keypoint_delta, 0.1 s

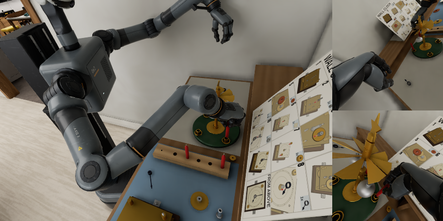R 163 498 457, 5 99 15, 98 -8 19, 1, tips 16 36 124, 24 58 125, 6 50 124, -14 43 57. L 220 344 868, 0 100 -1, -63 1 77, 15, tips 17 -31 123, 25 -63 124, 6 -63 124, -13 -41 67. Base. Camera 629, -9 66 75, 99 14 0

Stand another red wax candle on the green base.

R500500500504499501496500499t501509498i499492497m500500500r500500500 L500500500502500497497500504t500500500i499501500m500500500r500500500 B500500500
